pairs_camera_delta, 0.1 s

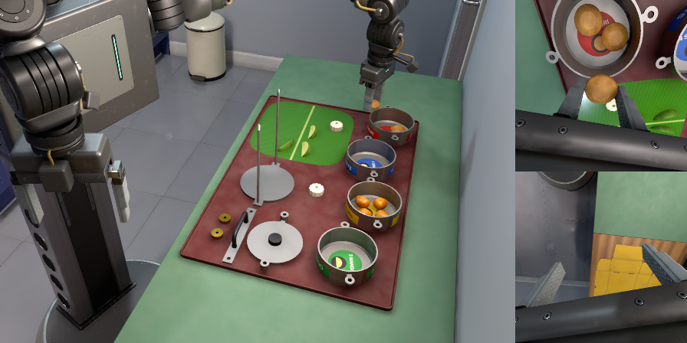R -247 57 715, 0 77 64, 100 -1 2, 110. L 318 -193 1424, -1 77 64, -62 49 -61, 43. Base. Camera 867, 1 -77 -64

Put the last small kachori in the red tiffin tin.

R: position x=+0 y=+0 z=+0 | L: position x=+35 y=+3 z=+1 rotation rx=+0.4 ry=+7.6 rz=+5.7 grip=-1 | base forward=+0 left=+0 turn_left=+0.0
